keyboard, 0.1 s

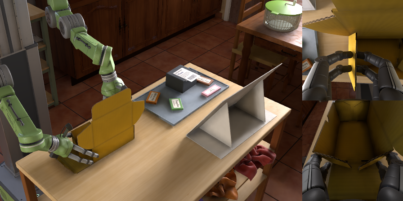R -249 1037 1099, 55 64 53, 70 0 -72, 126, tips 18 -78 145, 18 82 142, -18 71 147, -18 -69 147. L -103 943 1231, 25 96 -10, -72 12 -68, 0, tips 19 9 132, 18 -7 131, -18 -8 129, -18 8 130. Base. Camera 1068, 1 59 81, 100 -3 0

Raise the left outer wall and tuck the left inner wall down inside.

L> z2 thumb 0 1 0 index 0 -1 0 middle 0 -1 0 ring 0 1 0
